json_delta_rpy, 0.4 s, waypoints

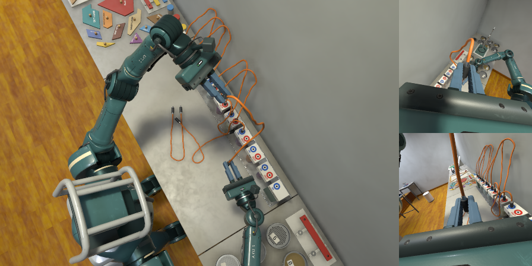R 468 -24 327, 11 99 -11, 98 -12 -13, 13. L 464 96 710, 34 -79 -51, -92 -40 1, 13. Base. Camera 235 -139 1429, 17 23 -96, 88 -48 4

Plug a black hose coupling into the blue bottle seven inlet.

{"right": {"position": {"x": 32.0, "y": -27.2, "z": -29.3}, "rotation": {"roll": -5.8, "pitch": -5.4, "yaw": -15.8}, "grip": 0.00}, "left": {"position": {"x": 37.6, "y": 6.9, "z": -145.1}, "rotation": {"roll": -18.1, "pitch": 5.8, "yaw": 1.8}, "grip": 0.00}}
